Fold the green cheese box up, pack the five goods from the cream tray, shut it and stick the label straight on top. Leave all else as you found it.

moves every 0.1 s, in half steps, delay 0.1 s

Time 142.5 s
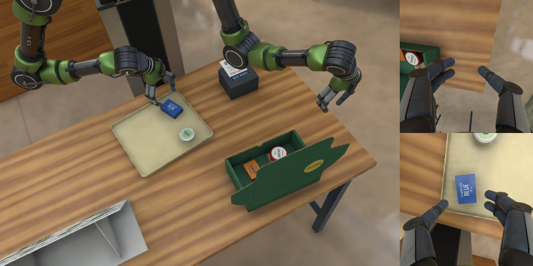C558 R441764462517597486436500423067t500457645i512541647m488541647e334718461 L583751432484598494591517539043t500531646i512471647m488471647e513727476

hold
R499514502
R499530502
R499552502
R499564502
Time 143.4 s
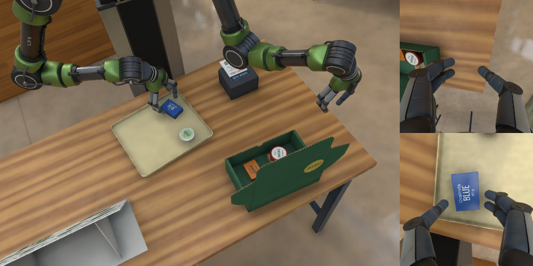C558 R441777462517597486436500423067t500457645i512541647m488541647e334718461 L583751432484598494591517539043t500531646i512471647m488471647e513727476

hold
R499508502
hold
hold
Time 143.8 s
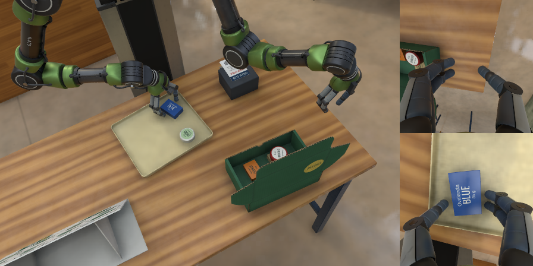C558 R441780463517597485436500423067t500457645i512541647m488541646e335718460 L583751432484598494591517539043t500531646i512471647m488471647e513727476

Rt500504500i500496500m500496500
Rt500505500i500495500m500495500
Rt500505500i500495500
Rt500505500i500495500m500495500
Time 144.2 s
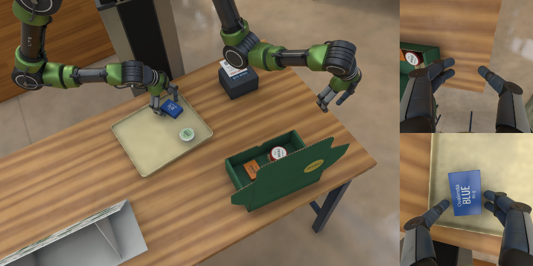C558 R441781462517597485436499423063t500460645i512539647m488541646e335718460 L583751432484598494591517539043t500531646i512471647m488471647e513727476

Rt500505500i500495500
Rt500505500i500495500
Rt500505500i500495500m500500501
Rt500505500i500495500
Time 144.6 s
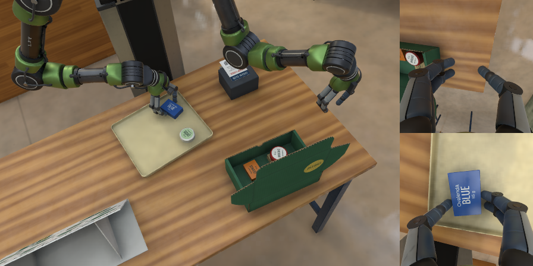C558 R441781462517597485436499423054t500466645i512533647m488540646e335718460 L583751432484598494591517539043t500531646i512471647m488471647e513727476

Rt500501500i500499500m500499501
Rt500504499i500496499m500494500
Rt500509497i500492498m500490499
Rt500513497i500489498m500488499
Ri500488497
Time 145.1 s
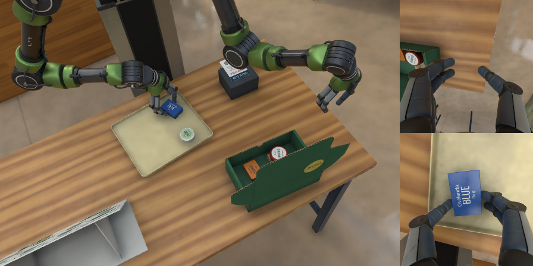C558 R441781462517597485436499423049t500469645i512532647m488539646e335718460 L583751432484598494591517539043t500531646i512471647m488471647e513727476

Rt500512498i500485497
hold
hold
R497494501t500512497
R499484502
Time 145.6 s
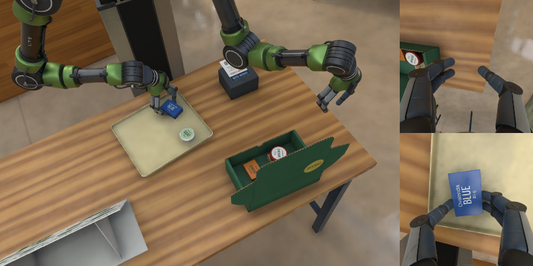C558 R441781463517597485436499423045t500471645i512533647m488534646e335718460 L583751432484598494591517539043t500531646i512471647m488471647e513727476

R501462498
R508440492
R531428468501504498500
R559428441500510500500
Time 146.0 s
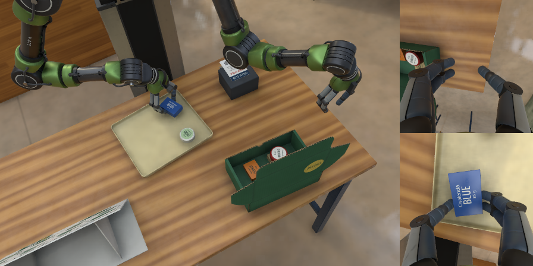C558 R442776462517597486436500423045t500471645i512533647m488534646e335718461 L583751432484598494591517539043t500531646i512471647m488471647e513727476

R588442409500516500500
R608454388500518500500
R620464376500520500500
R623468368500520500500
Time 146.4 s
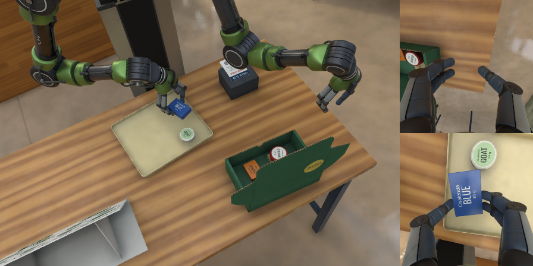C558 R454766450516598485431501428045t500471645i512533647m488534646e350725468 L583751432484599494591517539043t500531646i512471647m488471647e513727476

R624470366499522502500
R623470368499522502500
R625470369500522500500
R625470369500520500500
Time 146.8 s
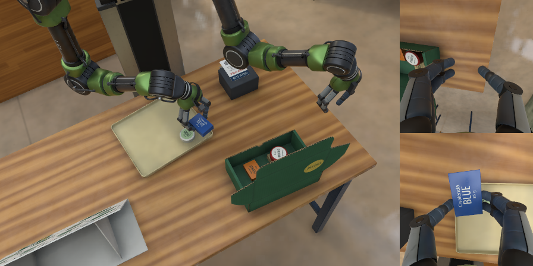C558 R475761428514598484422500437045t500471645i512533647m488534646e379732461 L583751432484599494591517539043t500531646i512471647m488471647e513727476

R625474369498520499500
R625476369498522499500
R625484369496522498500
R622490370496522498500
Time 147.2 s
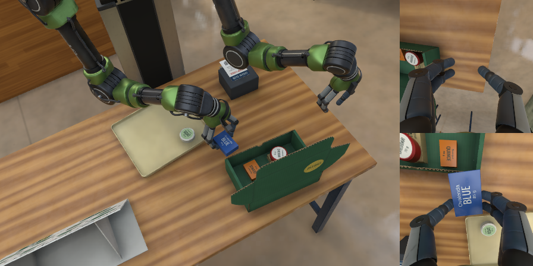C558 R496757406511598483416500446045t500471645i512533647m488534646e403729447 L583751432484598494591517539043t500531646i512471647m488471647e513727476

R618502375496520498500
R608518388497518497500
R581550415497514497500
R549580447
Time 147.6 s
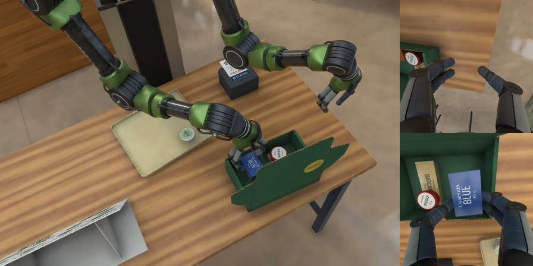C558 R516757385509598481410500457045t500471645i512533647m488534646e424719433 L583751432484598494591517539043t500531646i512471647m488471647e513727476

R522596475
R508594492
R499580502
R498564505
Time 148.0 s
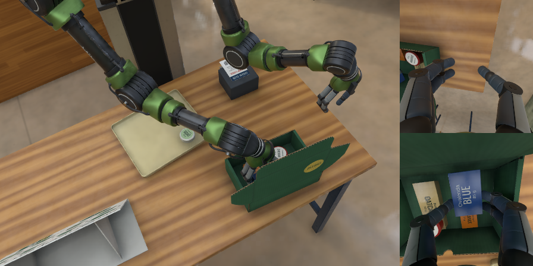C558 R523771377508598480408500460045t500471645i512533647m488534646e429714429 L583751432484598494591517539043t500531646i512471647m488471647e512727476

R496544505
R497526503
R497512503
hold
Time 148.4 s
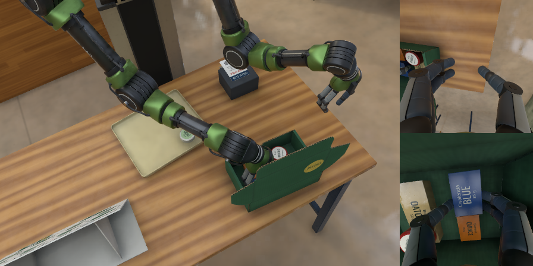C558 R523780378509598480408500460045t500471645i512533647m488534646e430714429 L583751432484598494591517539043t500531646i512471647m488471647e512727476

hold
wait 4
R498496499
hold
hold
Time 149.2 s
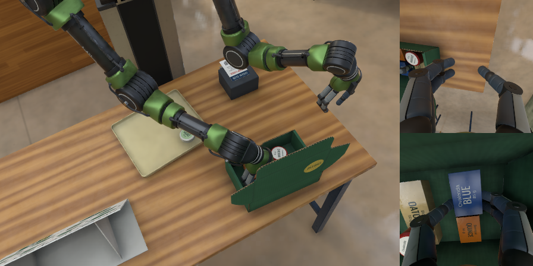C558 R523781378509597480408500460045t500471645i512533647m488534646e429714429 L583751432484598494591517539043t500531646i512471647m488471647e512727476

hold
R497496501t500509498i500488498m500496500
R497492501t500503499i500496499m500499500
R497480501t500499500i500501500m500501500
R497466501t500498500i500502500m500502500
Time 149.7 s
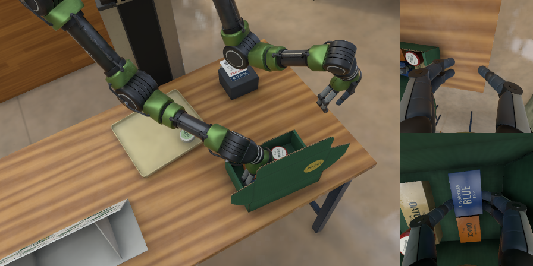C558 R523780377509597480408500460046t500470645i512533647m488534646e430714429 L583751432484598494591517539043t500531646i512471647m488471647e512727476

R497440501t500497500i500503500m500503500
R496418505t500496500i500504500m500504500
R486398511t500489500i500508500m500508500
R471394522501496503500i500506500m500505501
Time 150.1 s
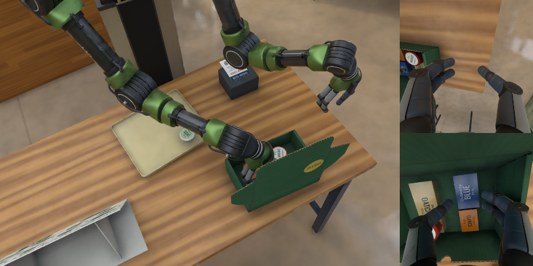C558 R523770378509597479408500460054t500466645i512537647m488538646e429715429 L583751432484598494591517539043t500531646i512471647m488471647e512727476

R440416548502490505500t500492501
R410446572504484506500
R381478597506478507500
R365498609506474507500
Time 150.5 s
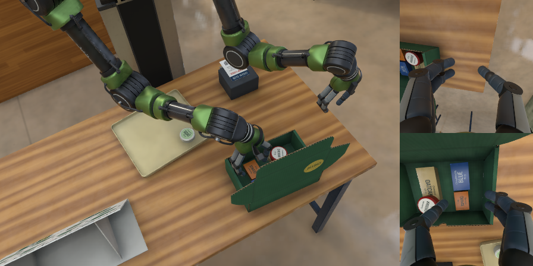C558 R513757386509598481411499455068t500457646i512542647m488542647e423719433 L583751432484598494591517539043t500531646i512471647m488471647e513727476

R357510617505470504500
R355520618504468502500
R356524620503466499500
R357526619501466498500
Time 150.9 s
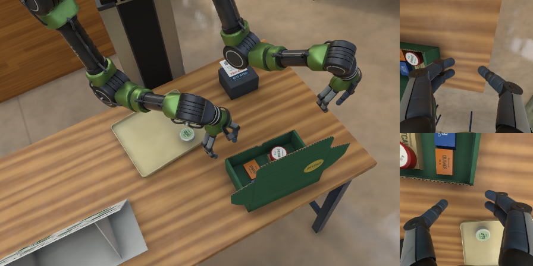C558 R490759404510598484419499441069t500456646i512542647m488542647e404729446 L583751432484598494591517538043t500531646i512471647m488471647e513727476

R357526617499466497500
R365524609498468495500
R386518590498472495500
R416512568499478497500
